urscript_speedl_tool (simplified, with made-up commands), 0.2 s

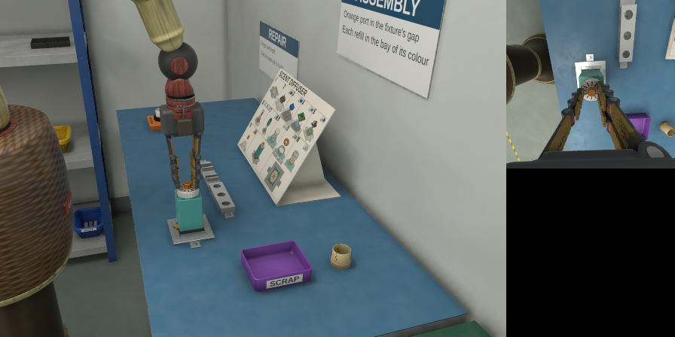R -153 523 987, 1 100 0, 96 -1 28, 28. Base. Camera 670, 0 45 89, 100 -1 0

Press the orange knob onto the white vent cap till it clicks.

speedl(in_tool([0.000, 0.002, 0.001, 0.00, 0.00, 0.00]), a=5)
rq_move(202)
set_base([0.000, 0.000, 0.00])
